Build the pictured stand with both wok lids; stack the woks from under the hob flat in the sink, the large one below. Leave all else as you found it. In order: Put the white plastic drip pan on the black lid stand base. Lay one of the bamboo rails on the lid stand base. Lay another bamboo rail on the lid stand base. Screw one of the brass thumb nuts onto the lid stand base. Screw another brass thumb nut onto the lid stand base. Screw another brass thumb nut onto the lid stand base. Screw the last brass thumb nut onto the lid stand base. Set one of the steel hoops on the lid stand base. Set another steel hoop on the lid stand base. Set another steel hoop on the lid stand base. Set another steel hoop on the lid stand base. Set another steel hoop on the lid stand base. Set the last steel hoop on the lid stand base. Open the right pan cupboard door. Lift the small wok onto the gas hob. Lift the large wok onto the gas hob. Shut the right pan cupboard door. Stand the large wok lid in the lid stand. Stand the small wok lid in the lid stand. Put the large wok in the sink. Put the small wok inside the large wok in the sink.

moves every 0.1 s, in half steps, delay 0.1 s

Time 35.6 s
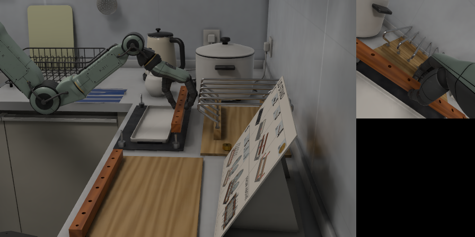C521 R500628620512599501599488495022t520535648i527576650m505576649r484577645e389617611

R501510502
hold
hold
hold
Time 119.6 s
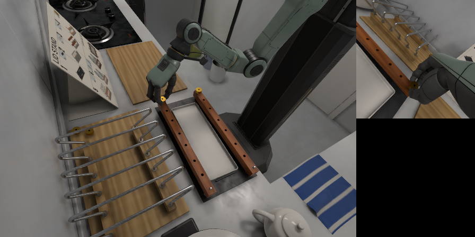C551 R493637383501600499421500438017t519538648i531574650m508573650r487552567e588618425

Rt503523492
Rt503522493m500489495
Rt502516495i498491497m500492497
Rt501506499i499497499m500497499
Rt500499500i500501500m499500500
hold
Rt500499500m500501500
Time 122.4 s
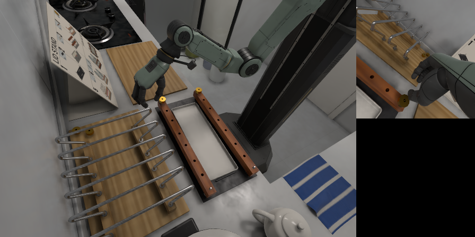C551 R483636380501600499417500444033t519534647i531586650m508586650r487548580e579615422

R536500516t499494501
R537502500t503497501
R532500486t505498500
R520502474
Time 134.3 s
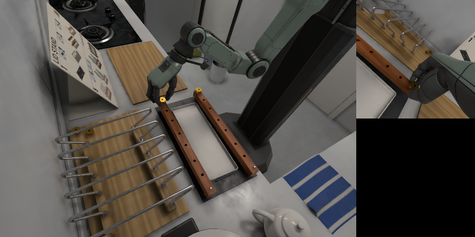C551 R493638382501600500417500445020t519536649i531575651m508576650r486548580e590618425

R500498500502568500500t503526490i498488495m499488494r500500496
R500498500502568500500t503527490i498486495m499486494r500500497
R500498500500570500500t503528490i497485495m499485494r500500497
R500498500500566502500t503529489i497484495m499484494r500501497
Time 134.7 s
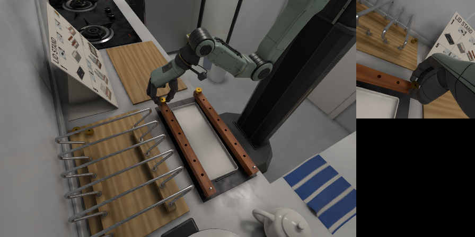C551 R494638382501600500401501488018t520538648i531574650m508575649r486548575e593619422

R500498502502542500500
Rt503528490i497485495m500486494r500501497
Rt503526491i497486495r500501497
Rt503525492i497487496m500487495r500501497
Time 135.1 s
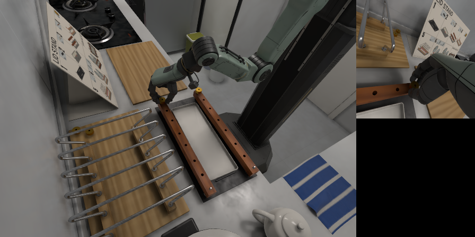C551 R493638382500600500402500520018t520538648i531574650m507575650r486550571e591618418

R502498502500502500500t502523492i498488496m500488495r500501498
R502498502500520500500m500489495r500501498
R500498502500538500500t502522493i498488496r500501499
R500498500500548500500t501521493
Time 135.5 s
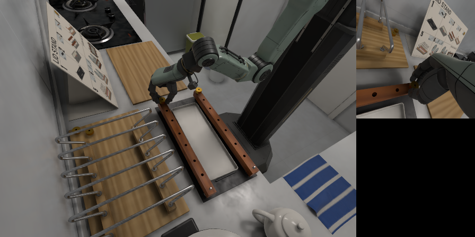C551 R493638382500600500404500527018t520537648i531574650m508575650r486551568e591618417

R500498500500546500500
R502498500500528498500m499489496
R502498502500510498500
hold
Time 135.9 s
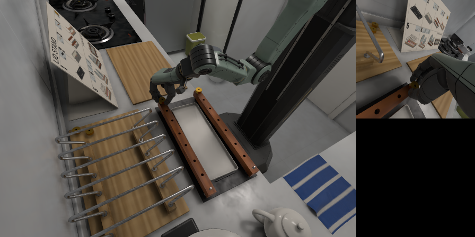C551 R493638382500600500416500554018t519537648i531574650m509575650r486551568e587616413

hold
hold
R502498500500536500500
R502498500500568500500
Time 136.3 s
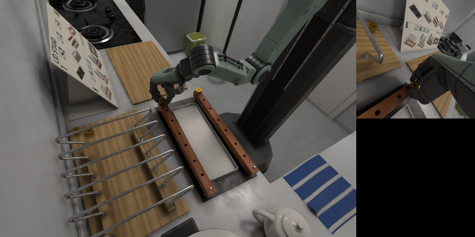C551 R493638382500600500419500558018t520537648i531574650m508575650r486551568e587616412

R502498500500552498500
R502498500500520498500t503520494i498489497m499489495
hold
hold
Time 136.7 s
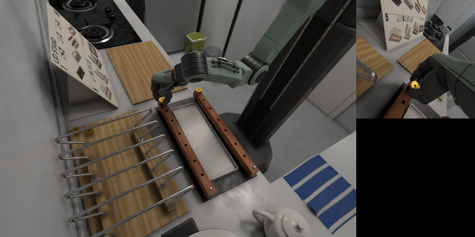C551 R493638382500600500441500581018t520537648i531574650m508575650r486551568e580612406

Rt501512497i499494498m500494498
Rt499501499i500499499m501500500
Rt499500500i500501500m500501500
Rt499500500m500501500
Rt499500500i499500500m500501500
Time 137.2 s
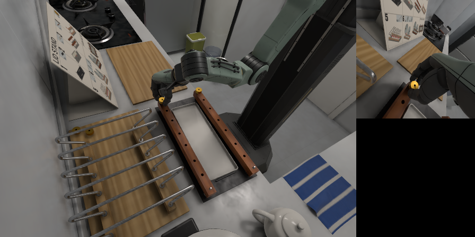C551 R493638382500600500441500580021t520536649i532575650m508576650r486551568e580612406

Rt500499500i499501500m500501500
Rt500496499i500504499m500505499
Rt500492500i499509499m500507500r500498505
Rt500494500m500506500r500497508
Ri500504500r500498509
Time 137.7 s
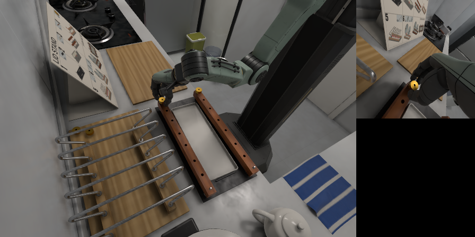C551 R493638382500600500440500580030t520532648i531580650m508581650r486551569e580612406

Rr500499507
Ri500499500
Rr500500502
Rr500500501
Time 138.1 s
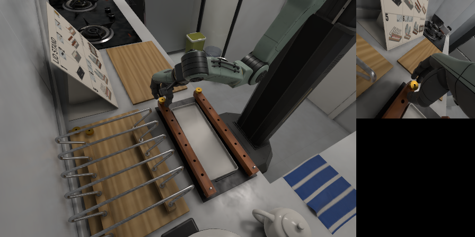C551 R493638382500600500440500580037t520528649i531584650m508584650r486548579e580612406

R500500500500482500500
R500500500500446500500
R502500502500422500500
R501500504500416500500
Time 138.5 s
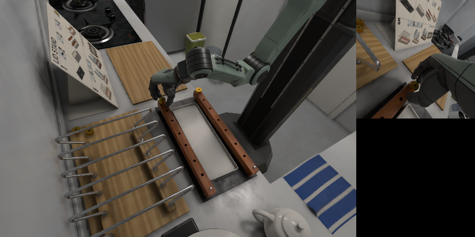C551 R493638382501600500421501561037t520528649i531584650m508584650r486548579e584614409

R502500502498418502500
R500500500498424502500
R500500502500426502500
R500500502498426500500
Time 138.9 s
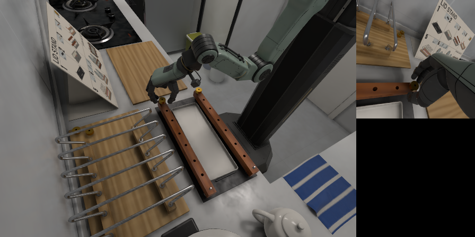C551 R493638382501600501400501506037t520528649i531584650m508584650r486548579e592618419

R502500502498426500500
R500498502498426502500
R498500502498436502500
R498500502498464500500
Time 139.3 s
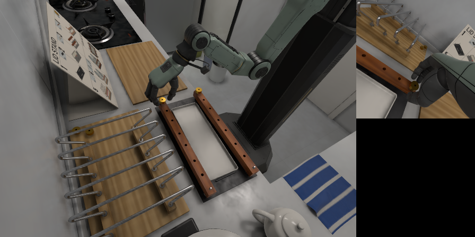C551 R494638383500600500412500452037t520528649i531584650m508584650r486548579e592619424

R500500500
hold
hold
R500500500500500500500t500502500i500498500m500497500
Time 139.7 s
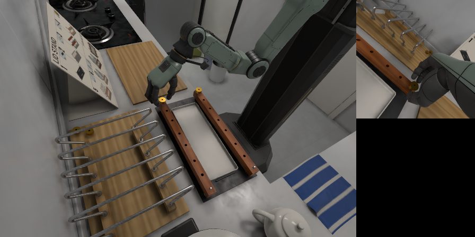C551 R493638383500600500417500444037t520528649i531584650m508584650r486548579e589618425

Rt500506500i500495500m500493500
Rt500509500i500492500m500490500
Rt500510500i500490500m500494500
Rt500504500i500496500m500494500
Rt500498500i500495500m500499499
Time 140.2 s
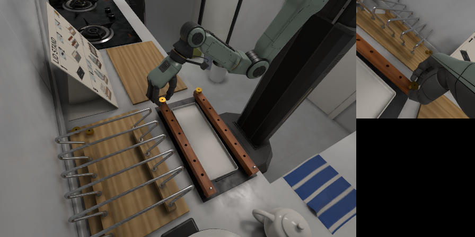C551 R493638383500600500417500444022t520535649i531576650m508576650r486548579e589618425

Rt501509498i499496499m500494498
Rt502522493i498491497m499489495r500500497
Rt503532488i498487495m499485493r500500496
Rt503529489m499486494
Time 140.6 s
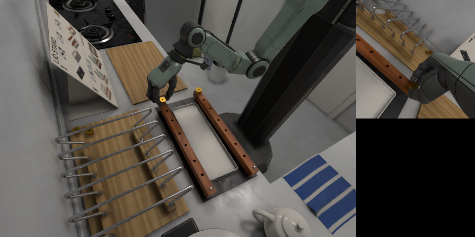C551 R493638383500600500417500444019t520537649i530574650m508575650r486548578e589618425

Rm499485494r500500497
Rt502527490r500500497
Rt502526491m499486494r500500497
Rt501522493i498490497m500488495r500501497
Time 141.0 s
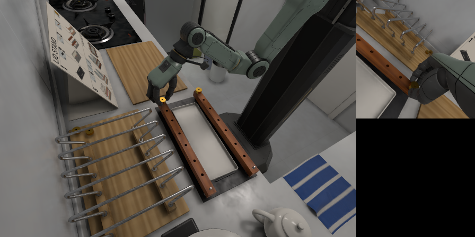C551 R493638383500600500417500444018t520537648i531574650m508574650r487548574e590618425

R500500500500508500500t501517495i499492498m500491497r500501497
R500500500500534500500t500516495i499493498r500501497
R500500500500558500500r500501497
R500500500502568500500
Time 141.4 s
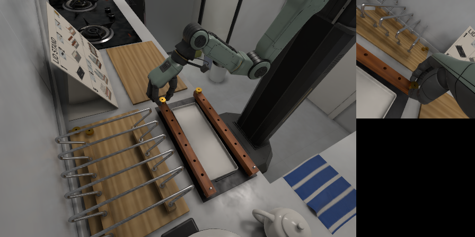C551 R493638382500600500409500459019t519537648i531574650m508575650r486550570e591619424

R500500500502570500500t502518495i498492498m499490496r500501498
R500500500500570500500t502520494i498491497m499488495r500502499
R500500500500562500500t503521493
R502500500502536500500t503520494
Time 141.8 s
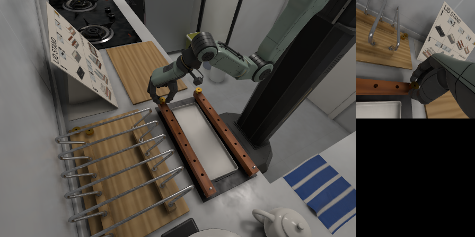C551 R493638382500600499400500510018t518537648i531573650m508575650r486551567e593619420

Rt503515496i499495498m500491496
R502498502t503516496i499494498m500490496
Rt504519494i499493497m500488495
R502500502498506498500t504522493i498490497m499486494
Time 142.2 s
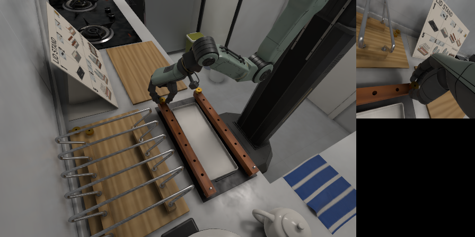C551 R493638382500600500402499520019t518537648i531573650m509576650r486552568e592618418

R502500502498524498500
R502500500500540500500t504522493
R502500500502548500500
R502498502500546498500
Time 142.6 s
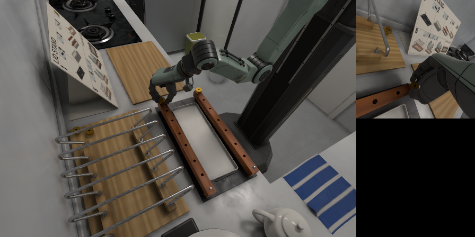C551 R493638382499600500409500540018t518538648i531573650m508576650r486552568e590617416

R502498502500526498500
hold
Rt505521493i499492497
hold
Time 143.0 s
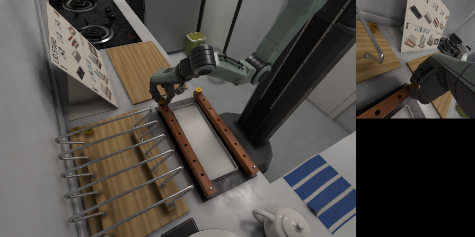C551 R493638382500600500416500555018t518538648i530572650m508576650r486552568e587616412

R504500503500512498500
R502500502500546498500
R502500500500566500500
R502498500500544500500t507520494
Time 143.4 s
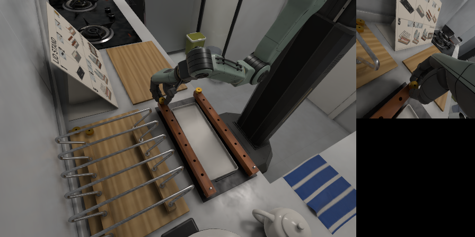C551 R493638382500600500430500572016t517538648i532572649m508575650r486552568e584614410

R502498500500516498500
hold
hold
Rt507514496i498494498m500491496
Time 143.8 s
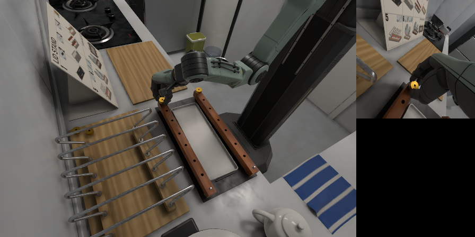C551 R493638382500600500440500580016t516538648i532573649m508575650r486552568e580612406

Rt502504499i499498499m500497499
Rt500499500i500501500m500501500
hold
Rt500499500m500501500
Ri499500500
Rt500497500i500503500m500503500
Rt501493500i499507500m500507499r500498504
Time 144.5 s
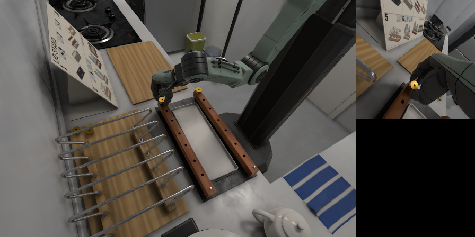C551 R493638382500600500441500581021t516536648i532575650m508577651r486552568e580612406

Rt502492500i499511499m500509499r500499506
Ri499508500m500506500r500499506
Rt502497500i499503500m500502500r500499506
Rr500498505
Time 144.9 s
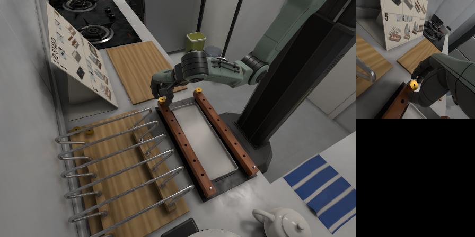C551 R494638382500600500441500580038t518529648i531585649m508585650r486551573e580612406

Rr500498505
hold
R500494500
R500474500
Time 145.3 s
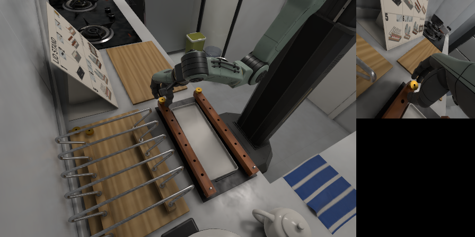C551 R494638382500600500440500580038t519528648i531585649m508585650r487548579e580612406

R502456500500496500500
R512460501500486500500
R522470501498476500500
R529478500498470500500
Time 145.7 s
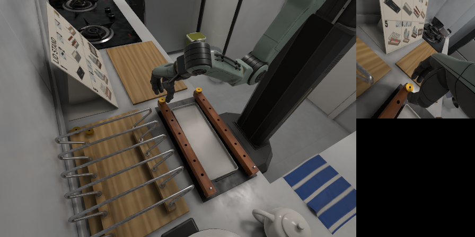C551 R494630382500600500437500577038t519528648i531585649m508585650r487548579e580612406

R531480500500468500500
R535484501500466498500
R535484501500466498500
R533484501500466500500
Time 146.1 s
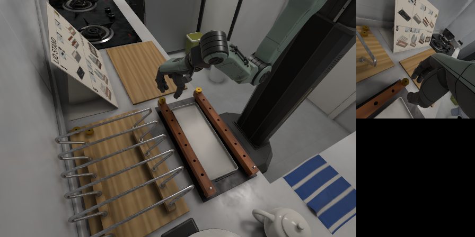C551 R501626382501600500420501560038t519528648i531585649m508585650r487548579e586615410

R533484501500466500500
R535484499498466500500
R533482499498466500500
R529484500500470500500
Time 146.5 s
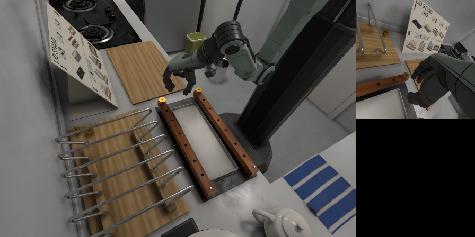C551 R509622382501600500407501537038t519528648i531585649m508585650r487548579e593618415

R522488501500478500500
R512496501500488500500
hold
R500500500
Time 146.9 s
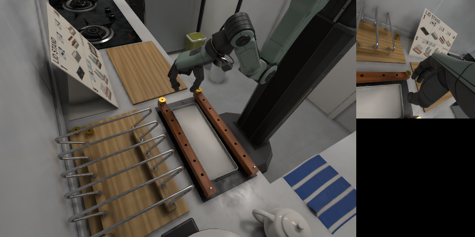C551 R514620382500600500402500520038t519528648i531585649m508585650r487548579e597619418

hold
B499500499
B497500493
B492500482
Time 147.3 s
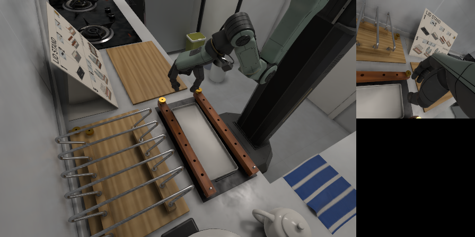C551 R514620383500600500402500520038t519528648i531585649m508585650r487548579e597619418

B486500470
R501498504 B481501460
B478501452
R502500502 B475501447
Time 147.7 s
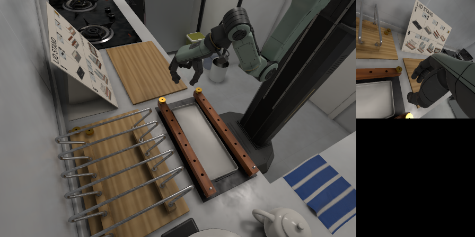C551 R514620396500600500404500529038t519528648i531585649m508585650r487548579e600619424

B473501443
B472501440
B473501441
B474501444
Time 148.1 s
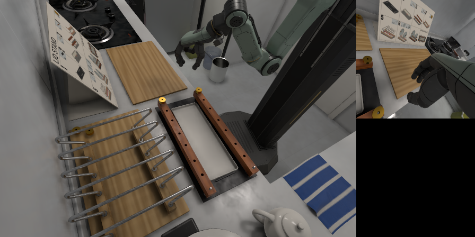C551 R519620422500600500411500545038t519528648i531585649m508585650r487548579e608619435

B477501450
B481501458
B486501469
B490500480
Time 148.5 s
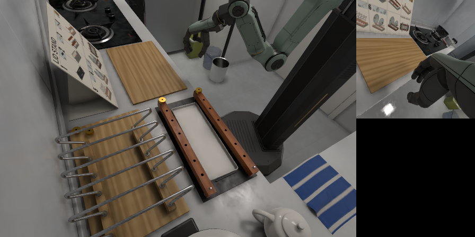C551 R527620444500600500419500558038t519528648i531585649m508585650r487548579e617619443

R498500498 B496500491
R499500496 B505500497
B516500498
B527500495
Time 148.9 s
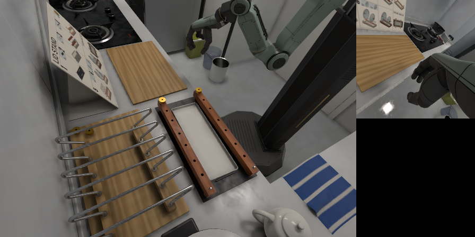C551 R529619449500600500421500561038t519528648i531585649m508585650r487548579e618619444

B537500493
B545500492
B551500491
B555500491
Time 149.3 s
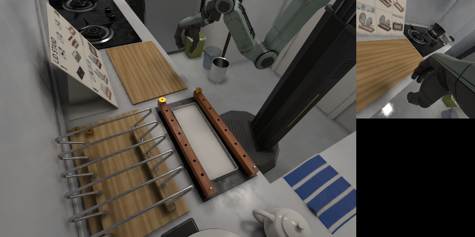C551 R513619450500600500422500562038t519528648i531585649m508585650r487548579e603619445

B556500491
B555499491
B551499491
B544500495
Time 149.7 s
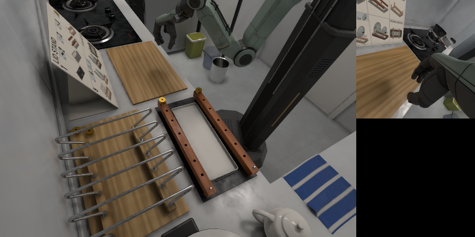C551 R489620455500600500423500564038t519528648i531585649m508585650r487548579e579619447

B535500497
B526500496
B514500497
hold
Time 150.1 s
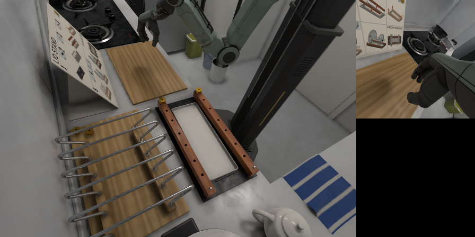C551 R472620457500600500424501565038t519528648i531585649m508585650r487548579e562619448

hold
hold
hold
hold
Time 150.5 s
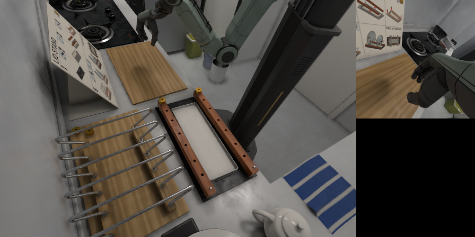C551 R472619458500600500424500566038t519528648i531585649m508585650r487548579e561619448

hold
hold
R502472492500496500500m500499500
R498452481500490500500t501503500i500497500m500497500
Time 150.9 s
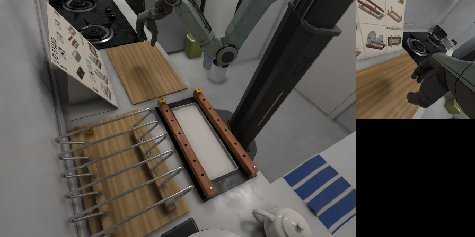C551 R472620458500600500424500565038t519528648i531585649m508585650r487548579e561619448

R495462458500480500500t501506499i500498500m500497499r500500499
R493486437500470500500t500500501i500501500m500499500r500500501
R493496429500464500500t500500501i500499500m500499500
R494498429500464500500t501507499i500496500m500496499r500500499
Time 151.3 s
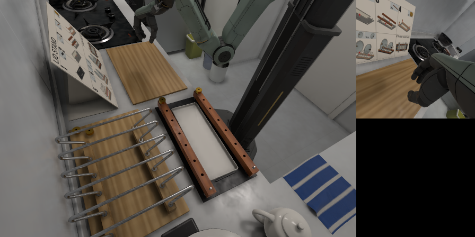C551 R471613449500600500416500554032t520531648i531583649m508582649r487548579e557618446

R493498429498464500500t500501500i500500501m500499500r500501500
R491498427498464500500t500501499i500501500r500501500
R491498427498464500500t499496501i500501500r500500501
R489498426498464502500i500499500
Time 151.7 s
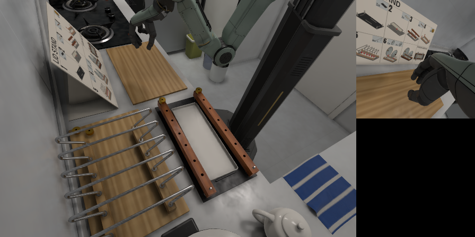C551 R470612433500600500404500528030t520533648i531583650m508581649r487549580e556618443

R485498425498464502500
R481498426498464500500
R477498424498464500500
R473498423498464500500
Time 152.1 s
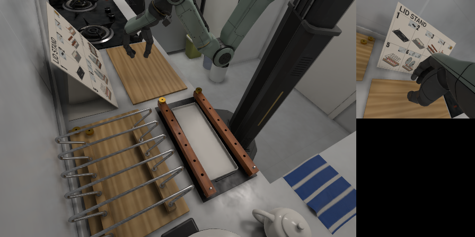C551 R467612416500600500400500501032t519530649i531582650m508581649r487549580e553616439

R469498422498464502500
R466498421498464502500
R462498420500466502500
R458498420500466500500
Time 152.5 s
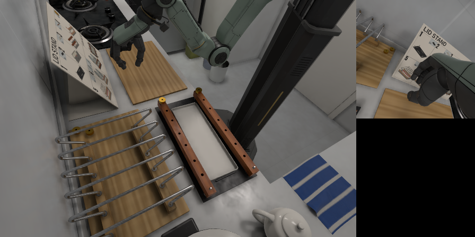C551 R460611399500600500404500474032t519530649i531582650m508581649r487549580e546613434

R454498417498464500500
R450496416498464502500
R446498415498464502500
R444498415498464502500
